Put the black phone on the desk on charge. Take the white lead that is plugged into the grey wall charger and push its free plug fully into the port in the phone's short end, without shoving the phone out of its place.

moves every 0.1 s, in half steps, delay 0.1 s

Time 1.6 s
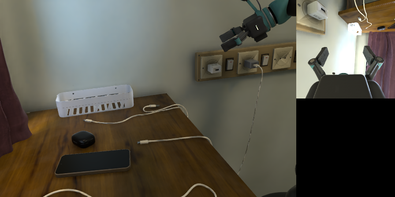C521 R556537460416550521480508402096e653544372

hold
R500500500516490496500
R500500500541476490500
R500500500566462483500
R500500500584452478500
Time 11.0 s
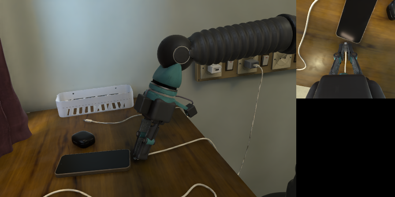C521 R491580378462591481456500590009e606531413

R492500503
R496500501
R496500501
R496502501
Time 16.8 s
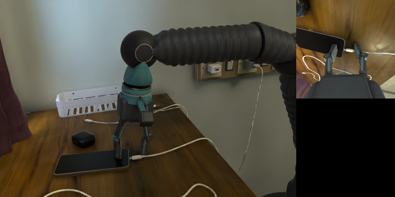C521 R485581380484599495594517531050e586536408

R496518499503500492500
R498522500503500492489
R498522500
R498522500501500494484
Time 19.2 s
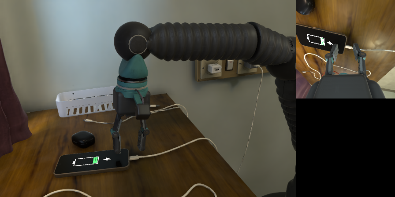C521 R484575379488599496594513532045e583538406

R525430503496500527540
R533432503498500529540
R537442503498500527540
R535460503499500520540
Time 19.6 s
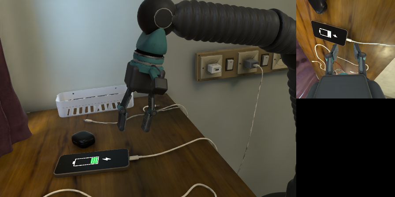C521 R489561380470595494590530531045e595533409

R523480503499500510540
R508494501499500504534
hold
R500498500500500500500
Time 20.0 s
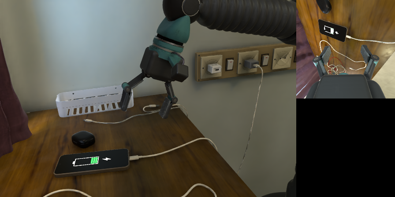C521 R494556380461592493587539531094e605531412

hold
hold
hold
hold
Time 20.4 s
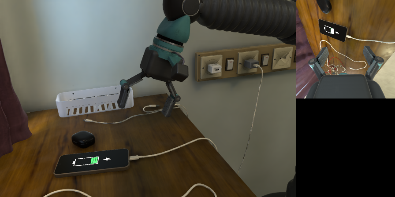C521 R494556380461592493587539531096e604531412

hold
hold
hold
hold
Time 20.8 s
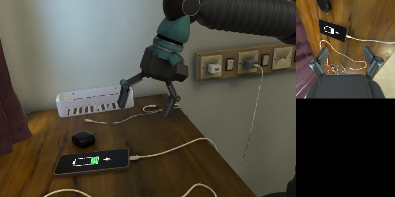C521 R494556380461592493587539531096e604531412

hold
hold
hold
hold
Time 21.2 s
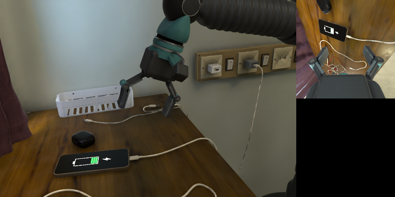C521 R494556380461592493587539531096e604531412

hold
hold
hold
hold
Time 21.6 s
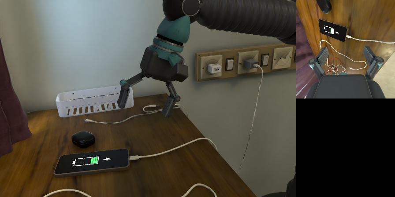C521 R494556380461592493587539531096e604531412

done
